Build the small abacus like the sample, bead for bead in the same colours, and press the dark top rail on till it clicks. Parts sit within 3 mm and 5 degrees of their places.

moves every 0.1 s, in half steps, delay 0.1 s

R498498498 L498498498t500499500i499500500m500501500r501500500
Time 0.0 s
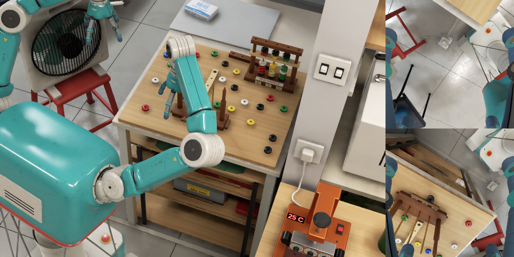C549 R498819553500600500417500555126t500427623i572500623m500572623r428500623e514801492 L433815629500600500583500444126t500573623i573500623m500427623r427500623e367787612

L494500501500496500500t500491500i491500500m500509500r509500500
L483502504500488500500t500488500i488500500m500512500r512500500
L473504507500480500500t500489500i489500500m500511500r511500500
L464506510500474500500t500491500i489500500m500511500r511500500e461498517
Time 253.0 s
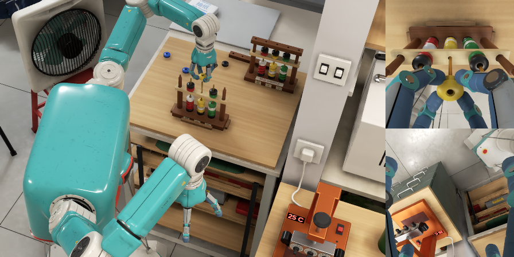C549 R504786435501600500505500600126t500427623i572500623m500572623r428500623e458768392 L518843605500600501591500541022t500517623i516500623m500481622r480500623e464801653

L500518500
L498518500i494501497m499506497r509501496
L498524502
L498532502
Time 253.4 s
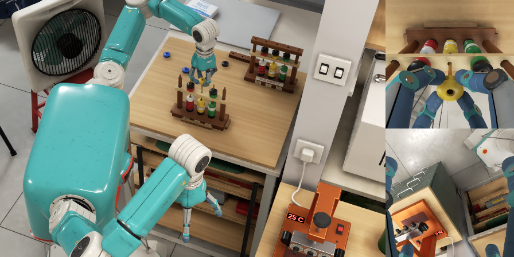C549 R504786435501600500505500600126t500427623i572500623m500572623r428500623e458768392 L518848605500600501591500540022t500516623i516500623m500481622r481500623e464802653

L498540500
L498540500e496498501
L498534500e496502503
L498526500e498506504
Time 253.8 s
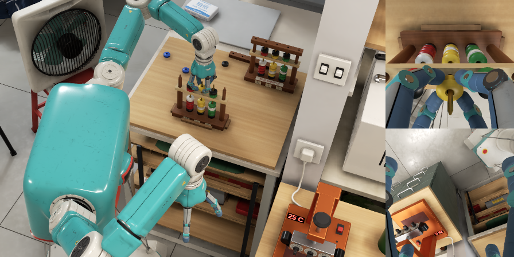C549 R504786435501600500505500600126t500427623i572500623m500572623r428500623e458768392 L518856605500600501591500540022t500516623i516500623m500481622r481500623e463803653

Le500504502
L498502500
L498498500
hold
Lt500496498i495501498m500505498r506501497
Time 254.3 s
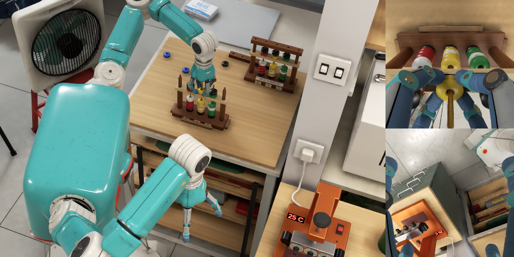C549 R504786435501600500505500600126t500427623i572500623m500572623r428500623e458768392 L518859605500600501591500540022t500516623i516500623m500481622r481500623e464803654

Lt500499499i498500499m500502499r502500499
Lt500501500i501500500m500499500r499500500
Lt500502500i502500500m500498500r498500500
Lt500503500i503500500m500497500r497500500
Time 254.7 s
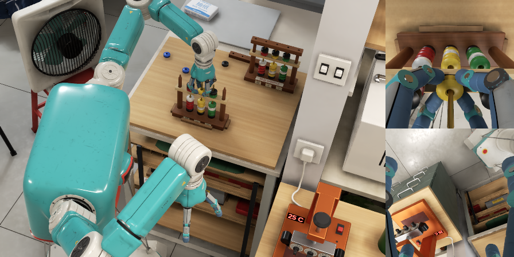C549 R504786435501600500505500600126t500427623i572500623m500572623r428500623e458768392 L518859605500600501591500540024t500518623i517500623m500480622r480500623e464803654

Lt500504500i504500500m500496500r496500500
Lt500513500i514500500m500487500r488500500
Lt500518500i518500500m500483500r484500500
Li516500500m500487500r487500500
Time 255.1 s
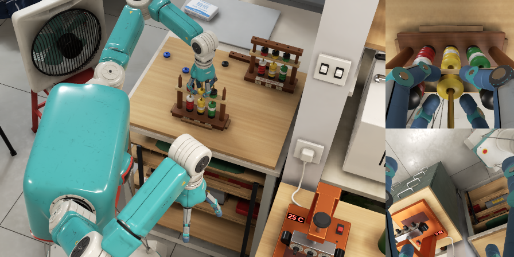C549 R504786435501600500505500600126t500427623i572500623m500572623r428500623e458768392 L518859605500600501591500540040t500526623i524500623m500473622r473500623e464803654

Lm500492500
Lt500503500
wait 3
L498496500
L500484500
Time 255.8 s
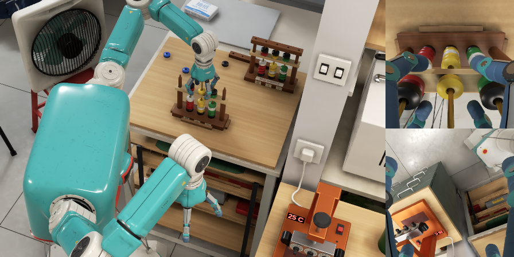C549 R504786435501600500505500600126t500427623i572500623m500572623r428500623e458768392 L518859605500600501591500540062t500538623i538500623m500462622r463500623e464803654

L500468500
L500450500
L500434502
L504418517
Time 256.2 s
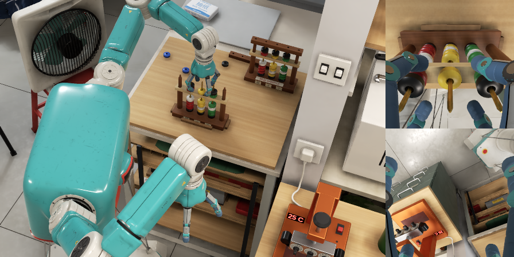C549 R504786435501600500505500600126t500427623i572500623m500572623r428500623e458768392 L518853605500600501591500540062t500538623i538500623m500462622r463500623e463802653

L512414536498502500500
L522434561498504500500
L530466584500504500500
L531510591500504500500
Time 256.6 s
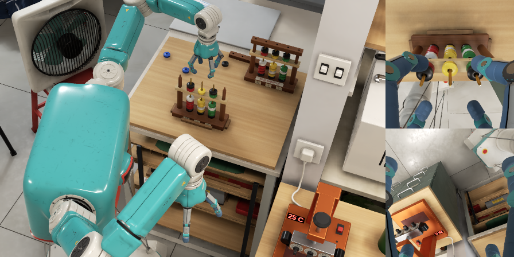C549 R504786435501600500505500600126t500427623i572500623m500572623r428500623e458768392 L521837613500600500592500539062t500538623i538500623m500462622r463500623e462800653

L529542588500504500500
L529558586502506500500
L529560586
L530560584500504498500
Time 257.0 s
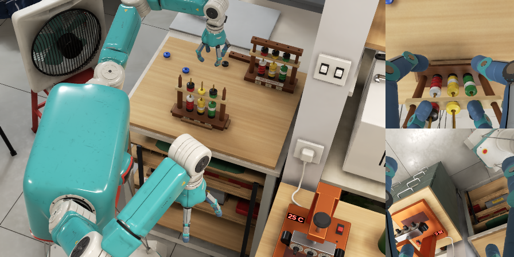C549 R504786435501600500505500600126t500427623i572500623m500572623r428500623e458768392 L528844632500600500593501536062t500538623i538500623m500462622r463500623e459802654

L530560584500504498500
L530560584500506498500
L527560586
L527560586500504500500e529522496
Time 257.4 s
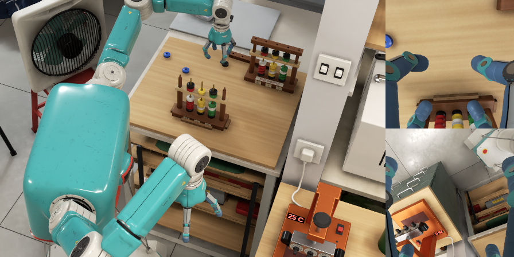C549 R504786435501600500505500600126t500427623i572500623m500572623r428500623e458768392 L535858651500600499594500533062t500538623i538500623m500462622r463500623e462806655

L528558584500504500500e539522491
L527550572502504498500e543528491
L522542561502504498500
L514530546
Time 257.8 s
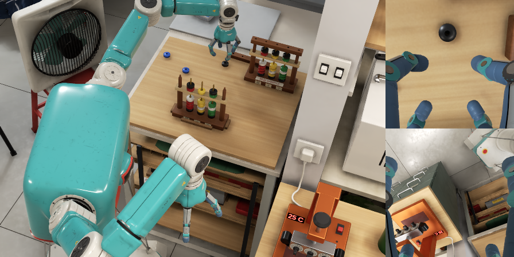C549 R504786435501600500505500600126t500427623i572500623m500572623r428500623e458769392 L541871668500600499595500530062t500538623i538500623m500462622r463500623e470811653

L510520534
L504508517
L501502504500502500500
L498496500
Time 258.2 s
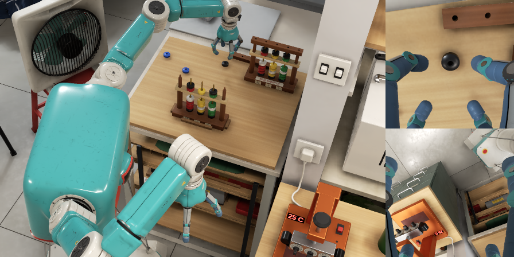C549 R504786435501600500505500600126t500427623i572500623m500572623r428500623e458768392 L543876676500600499596500529062t500538623i538500623m500462622r463500623e475815652

L500496498
L500500498t500496500i496500500m500503500r504500500
L500514498i495500500m500504501
L498532498502500500500t500496500r504500500
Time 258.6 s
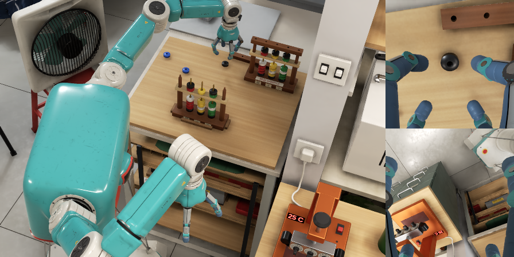C549 R504786435501600500505500600126t500427623i572500623m500572623r428500623e458768392 L544877676500600499596500528061t500537623i537500623m500462622r463500623e475816652

L498544498t500496500i495500500m500504500r504500500
L498548498t500496500i495500500m500505500r504500500
L498542498t500496500i495500500m500505500r504500500
L498534500t500496500i495500500m500505500r504500500
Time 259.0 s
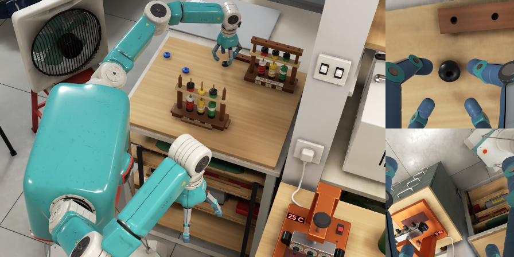C549 R504786435501600500505500600126t500427623i572500623m500572623r428500623e458768392 L544885675500600500596500528051t500532623i531500623m500467623r468500623e476819652

L498522500t500496500i495500500m500505500r504500500
L500512500t500496500i495500500m500505500r504500500
L500506500t500496500i495500500m500505500r504500500
Lt500496500i495500500m500505500r504500500
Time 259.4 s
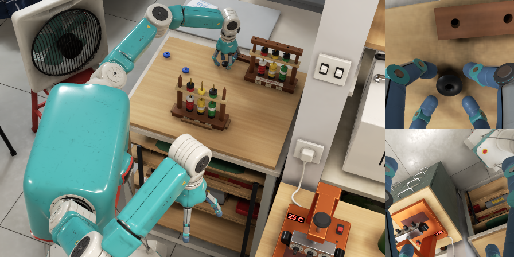C549 R504786435501600500505500600126t500427623i572500623m500572623r428500623e458768392 L544891675500600500596500528041t500527623i526500623m500473623r472500623e476821652

L498500500t500496500i495500500m500505500r504500500
Lt500496500i495500500m500505500r504500500
Lt500496500i495500500m500505500r504500500
Lt500496500i495500500m500505500r504500500
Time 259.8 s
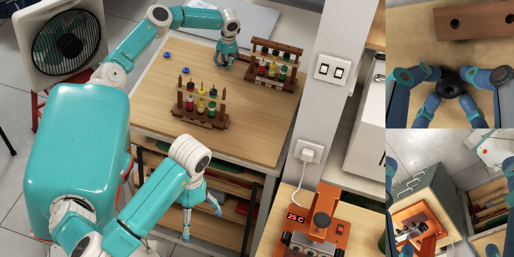C549 R504786435501600500505500600126t500427623i572500623m500572623r428500623e458768392 L544892675500600500596500528031t500522623i521500623m500478623r476500623e477822652

Lt500496500i495500500m500505500r504500500
L500494500t500496500i495500500m500505500r504500500
L498486498t500499500i497500499m500503499r502500500
L497476496t500496498i492500496m500508496r507500497
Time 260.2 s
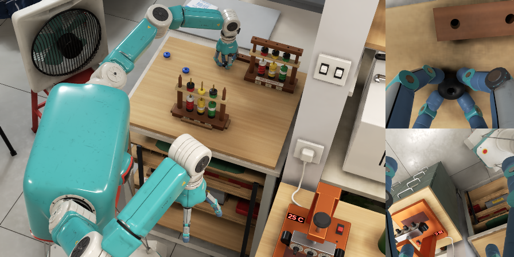C549 R504786435501600500505500600126t500427623i572500623m500572623r428500623e458768392 L544892675500600500596500528024t500519623i517500624m500482624r479500623e477822652

L493460489500498500500t500495497i491500495m500509495r508500496
L493446479i492500496
L485436460500498500500i493500497m500507497
L477434441500496500500i494500497m500506497
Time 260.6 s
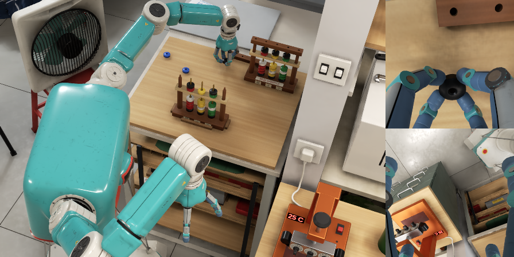C549 R504786435501600500505500600126t500427623i572500623m500572623r428500623e458768392 L543884672500600500596500529022t500519623i515500623m500483623r480500623e474817653

L473434430
L473434426500496500500
L471436424498496500500
L471438424498496500500
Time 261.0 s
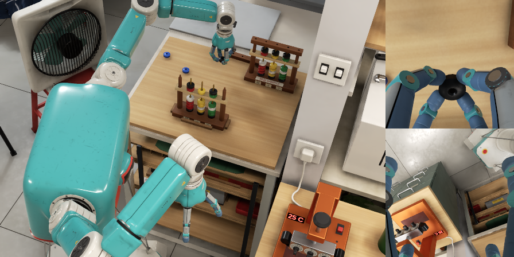C549 R504786435501600500505500600126t500427623i572500623m500572623r428500623e458768392 L538871658500600501595500532022t500519623i515500623m500483622r480500623e465809655

L471438424500496500500
L471438424500496502500
L471436424498496502500
L471438424498496500500
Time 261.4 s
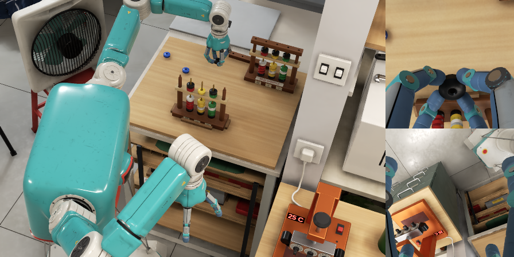C549 R504786435501600500505500600126t500427623i572500623m500572623r428500623e458768392 L531857642500600501594499534022t500519623i515500623m500483622r480500623e459804655

L471438424500496500500
L473438424500496500500
L474440422500496500500
L472446422498496502500e517484490
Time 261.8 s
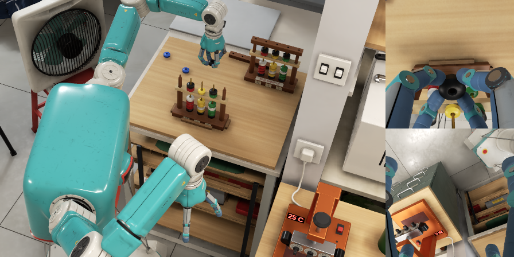C549 R504786435501600500505500600126t500427623i572500623m500572623r428500623e458768392 L525844625501600501593499537022t500519623i515500623m500483622r480500623e459802654

L473464426498496502500e519488490
L476482434500496500500i494501498m499506498r508501497
L480496449500496500500i494501498m499506498r508501497
L486502464i494501498m499506498r508501497
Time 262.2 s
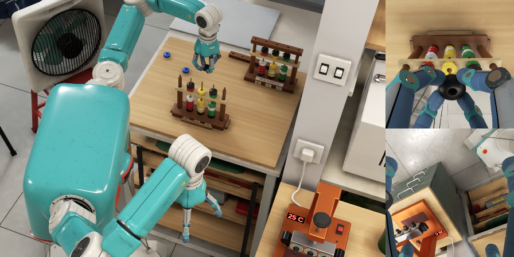C549 R504786435501600500505500600126t500427623i572500623m500572623r428500623e458769392 L520837609500600501592499540022t500519623i515500623m500483622r480500623e463800652

L492502483t500494498i493501497m499506498r508501497
L497500496i493501497m499506498r507501497
Li493501497m499506498r507501497
Li493501496m499506497r507501497
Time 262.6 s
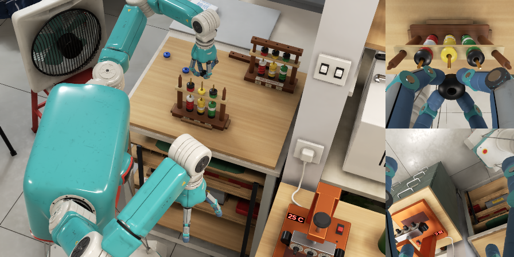C549 R504786435501600500505500600126t500427623i572500623m500572623r428500623e458769392 L518837605500600501591499541022t500519623i516500623m500483623r480500623e465799652

Li493501496m499506497r507501497
Li493501496m499507497r507501497
Li493501497m499506497r507501497
Lt500495497i493501497m499506497r507501497
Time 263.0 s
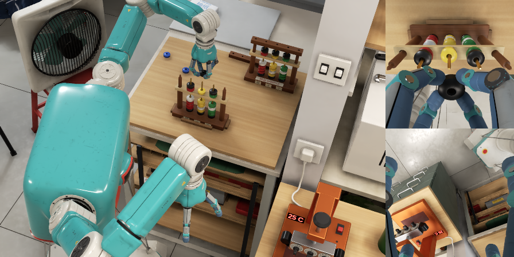C549 R504786435501600500505500600126t500427623i572500623m500572623r428500623e458769392 L518837605500600500591499541022t500518623i516500622m500483623r481500622e465799652

Li493501497m499506497r507501497
Li493501497m499506497r507501497
Li493501497m499507498r507501497
Li493501497m499506498r507501497
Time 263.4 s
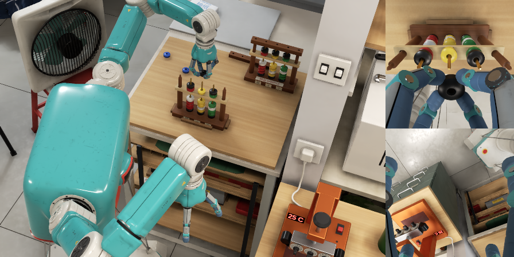C549 R504786435501600500505500600126t500427623i572500623m500572623r428500623e458769392 L518837605500600500591499541022t500518622i516500623m500483623r481500622e465799652

L498510502i493501498m499507498r507501497
L496530503i493501497m499507497r507501497
L496536503i493501497m499507497r507501497
L496530501i493501497m499507497r507501497
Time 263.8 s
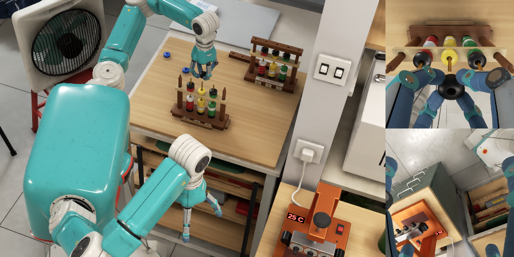C549 R504786435501600500505500600126t500427623i572500623m500572623r428500623e458769392 L518840605500600500591499541022t500518622i516500623m500483623r481500622e464800652

L498520500i493501497m499507497r507501497
L498516500i493501497m499507497r507501497
L498520500t500495498i493501497m499507497r507501497
L498530500i493501497m499507497r507501497
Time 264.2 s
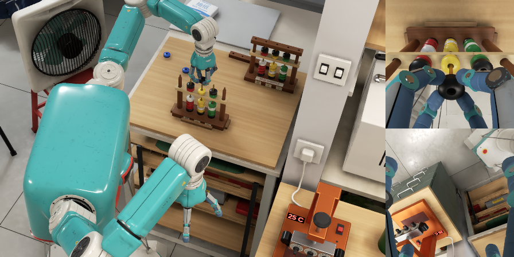C549 R504786435501600500505500600126t500427623i572500623m500572623r428500623e458769392 L517846605500600500591499541022t500518622i516500623m500483623r481500622e463801653

L498536500i493501497m499507497r507501497
L500538500i493502497m499507497r507501497
L500528500i493502497m499507497r507502497
L498512500i493502497m499507497r507502497
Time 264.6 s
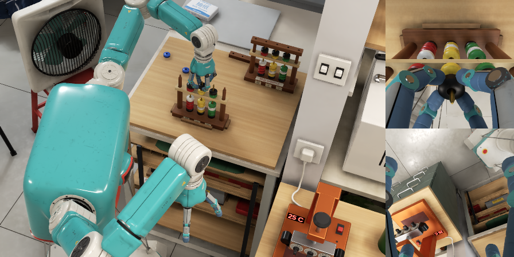C549 R504786435501600500505500600126t500427623i572500623m500572623r428500623e458769392 L517854605500600500591500541022t500518622i516500623m500483623r481500622e463802654

Li493502497m499507497r507502497
Li493502497m499507497r507502497
Li493502497m499507497r507502497
Lt500497499i496501499m500503499r504501499
Lt500501500i499500500m500501500r501500500
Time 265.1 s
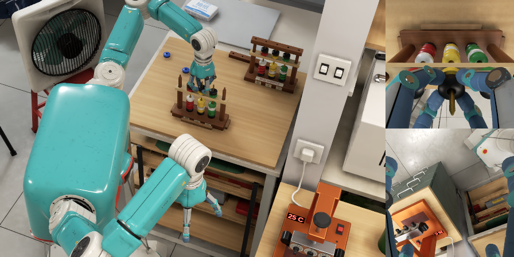C549 R504786435501600500505500600126t500427623i572500623m500572623r428500623e458769392 L517856605500600500591499541022t500518622i516500623m500483623r481500622e463803654

Lt500502500i501500500m500498500r498500500
Lt500503500i503500500m500497500r497500500
Lt500503500i504500500m500496500r496500500
Lt500508500i511500500m500490500r492500500
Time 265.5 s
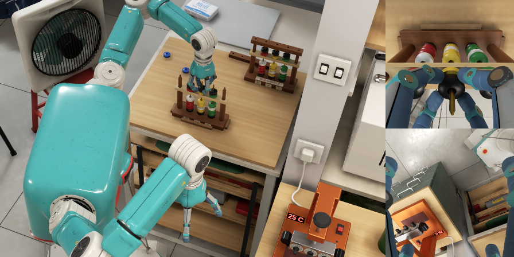C549 R504786435501600500505500600126t500427623i572500623m500572623r428500623e458769392 L517856605500600500591499541027t500521622i518500623m500481623r478500623e463803654

Lt500512500i515500500m500486500r489500500
hold
Lt500506501
hold
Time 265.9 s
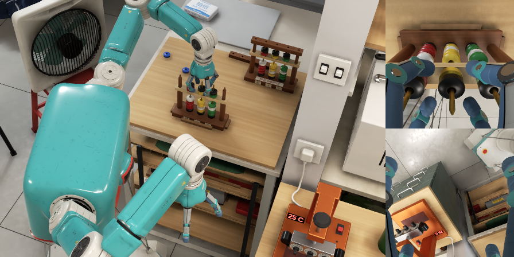C549 R504786435501600500505500600126t500427623i572500623m500572623r428500623e458769392 L517856605500600500591499541050t500532623i531500623m500468623r469500623e463803654

hold
Lt500501500
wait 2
L500492500
L500478500
L498458500
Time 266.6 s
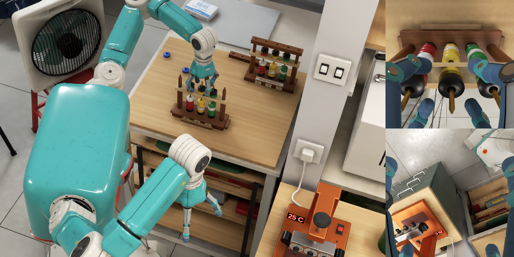C549 R504786435501600500505500600126t500427623i572500623m500572623r428500623e458769392 L518855605500600500591499541054t500534623i533500623m500466623r467500623e463803654

L498440502
L502430518
L506426545
L507438573
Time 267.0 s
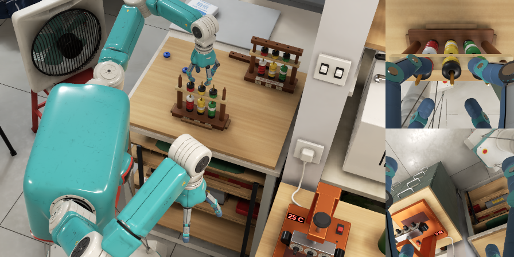C549 R504786435501600500505500600126t500427623i572500623m500572623r428500623e458769392 L518842608501600500591499541055t500534623i533500623m500466623r467500623e462801653

L508458592500502500500
L511480604
L512494608500502500500
L512502610500502500500
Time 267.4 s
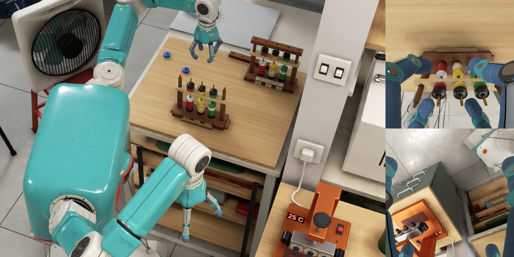C549 R504786435501600500505500600126t500427623i572500623m500572623r428500623e458769392 L520835628500600500592500540055t500534623i533500623m500466623r467500623e456800654

L512504608500504500500
L512504608
L512502608502502500500
L512502608502502500500
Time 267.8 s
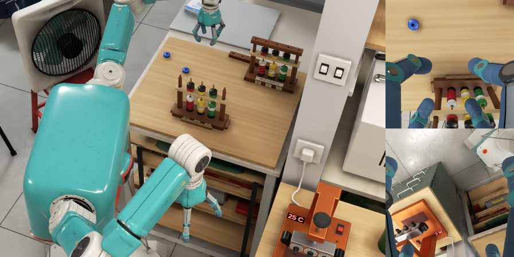C549 R504786435501600500505500600126t500427623i572500623m500572623r428500623e458769392 L523836652500600499592500538055t500534623i533500623m500466623r467500623e453800655

L512504608
L511504602502502500500
L511502588e535504492
L507498567500502498500
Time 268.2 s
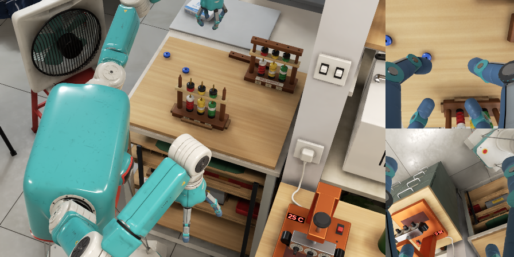C549 R504786435501600500505500600126t500427623i572500623m500572623r428500623e458769392 L526838674499600500593501537055t500534623i533500623m500466623r467500623e458802655

L506496549500502498500
L502500533
hold
hold
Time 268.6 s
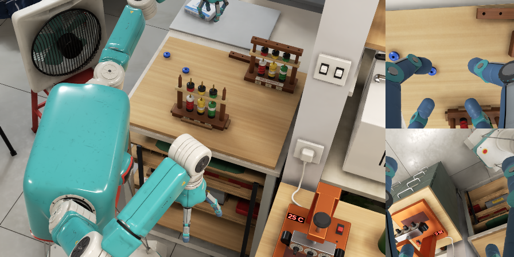C549 R504786435501600500505500600126t500427623i572500623m500572623r428500623e458768392 L528838684500600499593500536055t500534623i533500623m500466623r467500623e464803653

hold
hold
L498498502 B504500499
B515500499
